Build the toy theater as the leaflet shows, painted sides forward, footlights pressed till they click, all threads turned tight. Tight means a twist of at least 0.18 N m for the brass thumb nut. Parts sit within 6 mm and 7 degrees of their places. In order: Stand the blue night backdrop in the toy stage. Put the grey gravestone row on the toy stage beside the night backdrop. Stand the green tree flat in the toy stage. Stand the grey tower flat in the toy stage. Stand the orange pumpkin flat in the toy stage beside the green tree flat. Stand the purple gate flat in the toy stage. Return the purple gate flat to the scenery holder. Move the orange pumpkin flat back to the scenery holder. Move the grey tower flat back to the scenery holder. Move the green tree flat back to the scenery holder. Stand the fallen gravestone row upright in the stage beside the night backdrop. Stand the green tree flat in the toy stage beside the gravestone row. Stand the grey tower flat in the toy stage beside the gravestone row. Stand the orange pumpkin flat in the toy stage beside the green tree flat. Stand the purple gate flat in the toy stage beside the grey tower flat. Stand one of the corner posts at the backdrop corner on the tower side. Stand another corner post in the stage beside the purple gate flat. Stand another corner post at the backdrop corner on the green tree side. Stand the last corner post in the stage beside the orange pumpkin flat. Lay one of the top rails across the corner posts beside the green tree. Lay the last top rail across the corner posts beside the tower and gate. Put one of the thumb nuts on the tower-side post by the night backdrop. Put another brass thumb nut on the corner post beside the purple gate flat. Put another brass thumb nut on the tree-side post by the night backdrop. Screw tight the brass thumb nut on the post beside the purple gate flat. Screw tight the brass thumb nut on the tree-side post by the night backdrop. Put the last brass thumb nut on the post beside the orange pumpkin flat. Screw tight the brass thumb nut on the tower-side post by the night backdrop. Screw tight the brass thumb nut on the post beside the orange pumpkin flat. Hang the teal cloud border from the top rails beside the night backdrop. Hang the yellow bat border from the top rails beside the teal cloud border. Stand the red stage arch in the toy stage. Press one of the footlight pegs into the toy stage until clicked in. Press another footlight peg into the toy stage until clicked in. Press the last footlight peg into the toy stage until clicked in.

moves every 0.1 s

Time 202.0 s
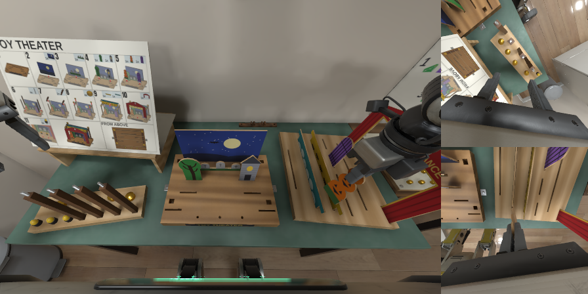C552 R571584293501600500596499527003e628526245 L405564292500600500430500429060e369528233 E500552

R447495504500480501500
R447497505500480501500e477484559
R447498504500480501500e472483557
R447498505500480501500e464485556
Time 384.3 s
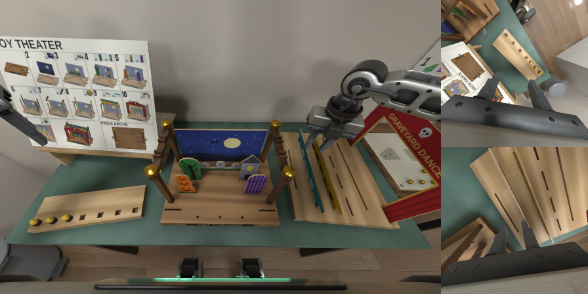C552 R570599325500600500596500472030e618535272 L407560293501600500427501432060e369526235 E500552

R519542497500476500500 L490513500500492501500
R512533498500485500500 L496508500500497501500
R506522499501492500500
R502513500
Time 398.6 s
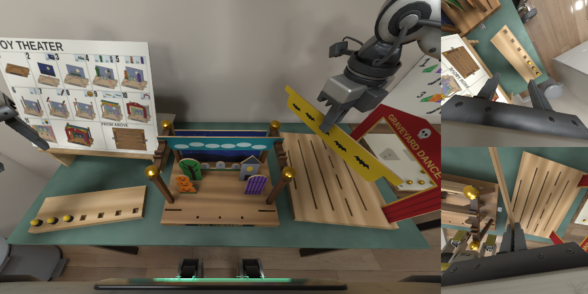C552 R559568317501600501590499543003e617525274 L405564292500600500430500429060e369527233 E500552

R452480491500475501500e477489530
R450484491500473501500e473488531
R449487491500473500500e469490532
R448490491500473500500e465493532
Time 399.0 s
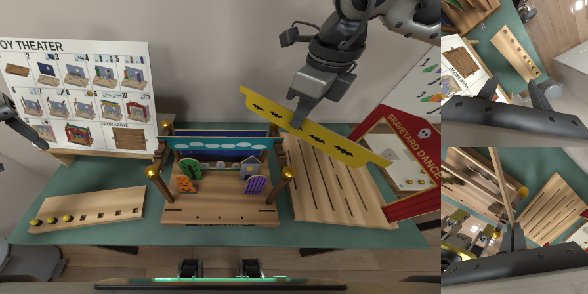C552 R537561313501600501566499575003e605521287 L405563292500600500430500429060e369527233 E500552

R447494491499472501500e461492530
R447497490499472501500e458495528
R448502490500472500500e457497525
R448506491500473500500e456500522
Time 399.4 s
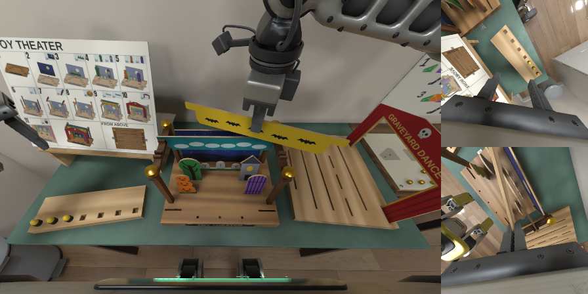C552 R514561309501600500529500596003e587518300 L405563292500600500430500429060e369527233 E500552

R451512491500475501500e456504518
R457516492500478501500e461510514
R472517495500485501500e475510508
R486516497500492501500
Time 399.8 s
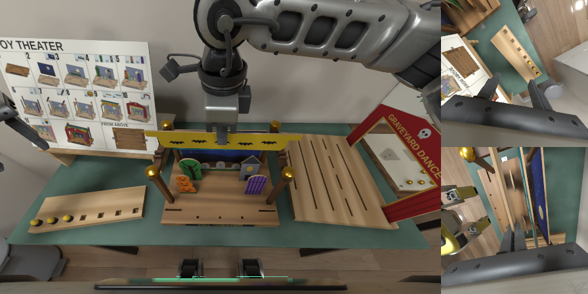C552 R499567306500600500501500600003e571521306 L405563292500600500430500429060e369527233 E500552

R496511499
R500506500
hold
R500501500
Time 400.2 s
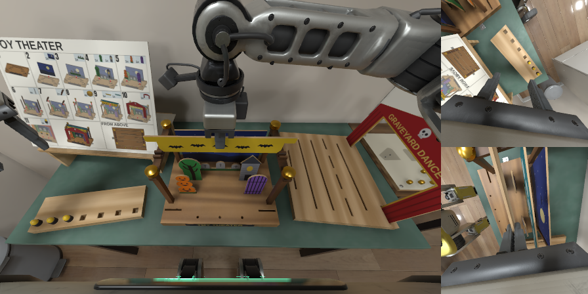C552 R498570306500600500500500600003e570523306 L405563292500600500430500429060e369527233 E500552

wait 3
R500501500
R500503500
R500505500
R500506500
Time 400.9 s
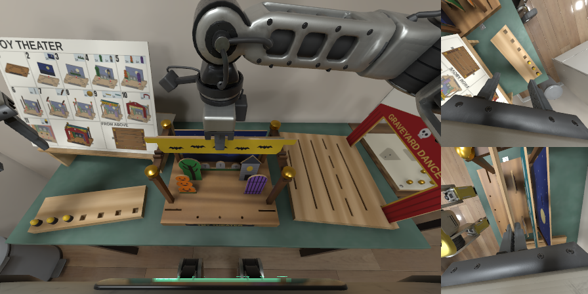C552 R498571306500600500500500600003e570523306 L405563292500600500430500429060e369527233 E500552

R500506500
R500506500
R500505500
R500505500
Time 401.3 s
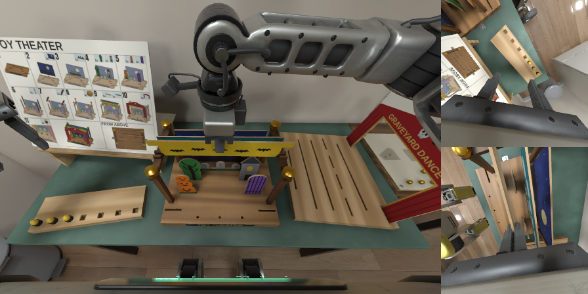C552 R498573306500600500500500600003e570525306 L405563292500600500430500429060e369527233 E500552

R500506500
R500506500
R500506500
R500505500
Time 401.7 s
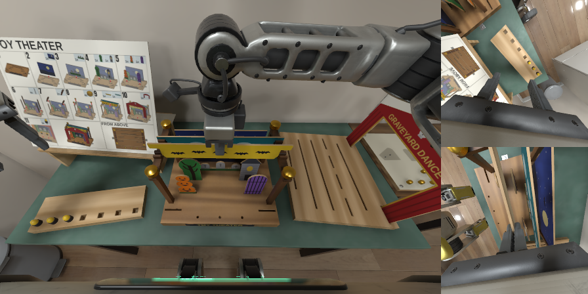C552 R498576306500600500500500600003e570526306 L405563292500600500430500429060e369527233 E500552

R500505500
R500506499
R500506499
R500506500
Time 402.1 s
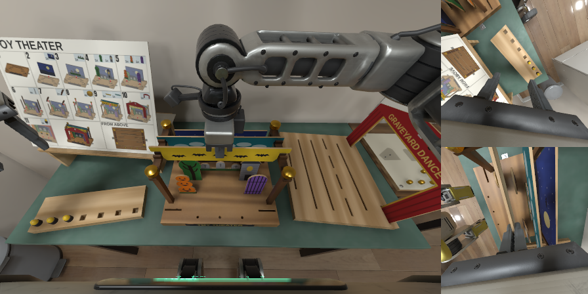C552 R498579305500600500500500600003e570527306 L405563292500600500430500429060e369527233 E500552

R500506501
R500506501
R500505500
R500505500
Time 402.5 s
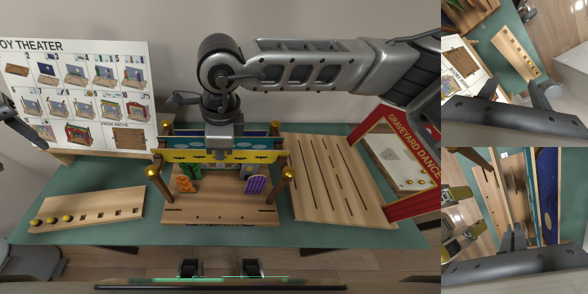C552 R498581306499600500500500600003e571529306 L405563292500600500430500429060e369527233 E500552

R500506500
R500505501
hold
hold
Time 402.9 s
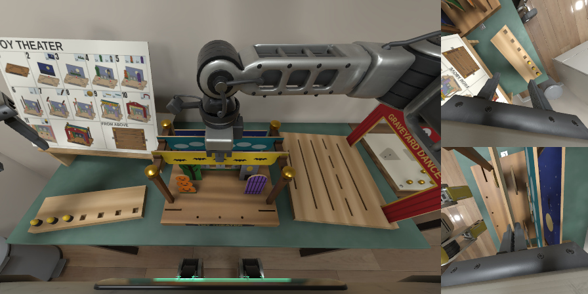C552 R498583306500600500500500600003e570530306 L405563292500600500430500429060e369527233 E500552

R500501501500500500521
hold
hold
hold
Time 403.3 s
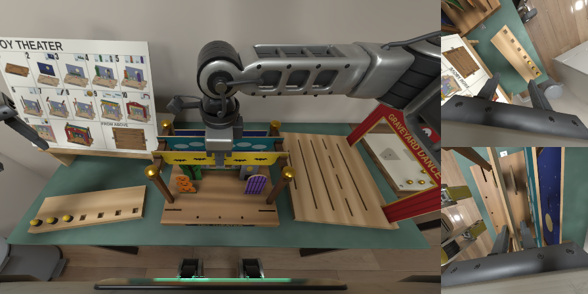C552 R498583306500600500500500600024e570530306 L405563292500600500430500429060e369527233 E500552

R501499499
R503491500500501500500
R506482501500503500500
R518474502500507500500
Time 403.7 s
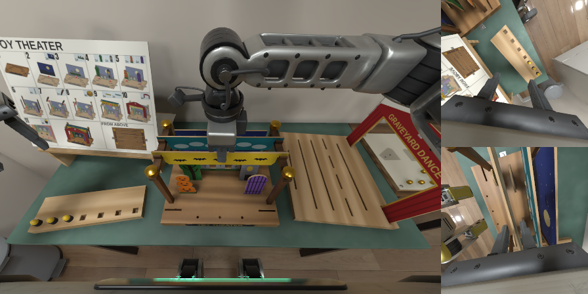C552 R500578306500600500503500600024e572528306 L405563292500600500430500429060e369527233 E500552

R531470503500511500514
R541472504500515500500
R547477505500518500500
R550482505500519500500
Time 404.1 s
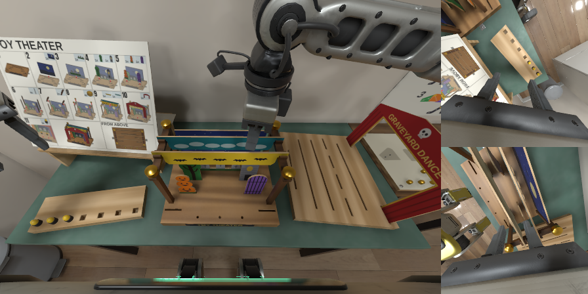C552 R518567308499600501527500596038e587523300 L405563292500600500430500429060e369527233 E500552

R551485505500519499500
R552488505500519499500
R553489506500519499500
R553491506500520500500
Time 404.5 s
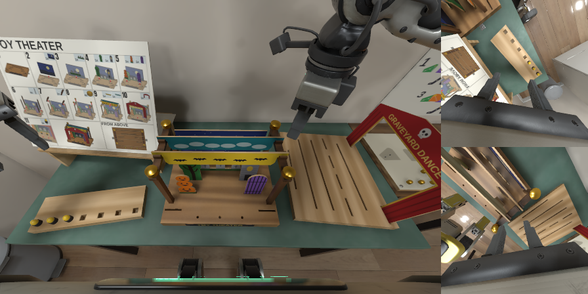C552 R541561311500600501553499585038e605521287 L405563292500600500430500429060e369527233 E500552

R553493505499520500500e532499464
R553494505499520500500e528500464
R553495506500520499500e524502465
R553496506500520499500e520501466
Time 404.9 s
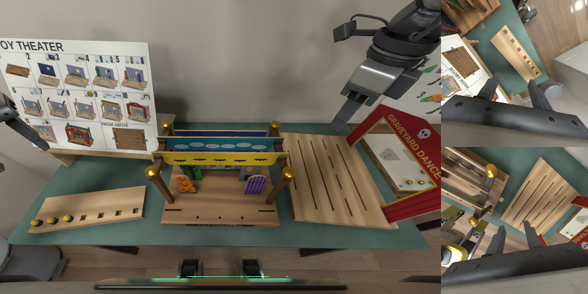C552 R564559313500600500576500565038e618522272 L405564292500600500430500429060e369527233 E500552

R553497506500519499500
R553498506500520500500
R554499506500520500500
R554500506500520499500
